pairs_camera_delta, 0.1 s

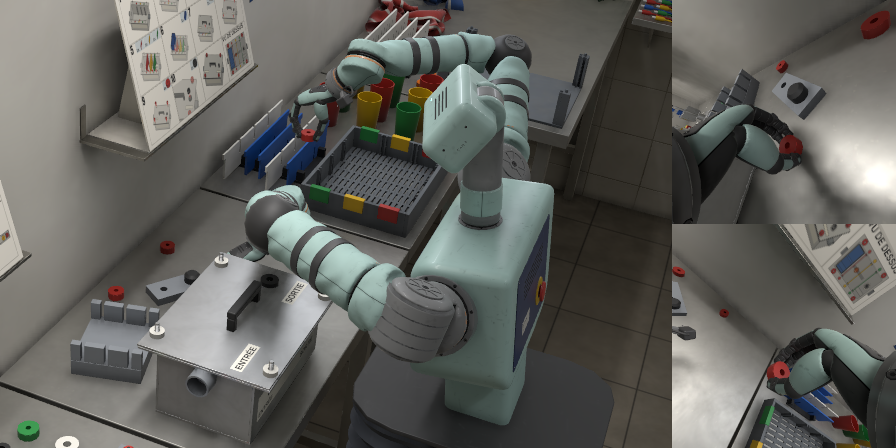R -55 -176 2181, -10 84 53, -89 -31 33, 20, tips 12 23 104, 19 54 105, 5 57 105. L -201 131 2114, -11 84 53, 87 -17 46, 21, tips 13 -23 104, 20 -58 105, 5 -57 105. Base. Camera 1256, 11 -84 -53

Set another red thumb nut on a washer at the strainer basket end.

R: position x=+0 y=+0 z=+0 grip=-15 thumb thumb_x=+1 thumb_y=+19 thumb_z=-6 index index_x=-1 index_y=-8 index_z=-2 middle middle_x=+0 middle_y=-11 middle_z=-4 | L: position x=+2 y=-20 z=-12 grip=-15 thumb thumb_x=+2 thumb_y=-19 thumb_z=-7 index index_x=-1 index_y=+10 index_z=-3 middle middle_x=+0 middle_y=+9 middle_z=-3 | base forward=+0 left=+0 turn_left=+0.0
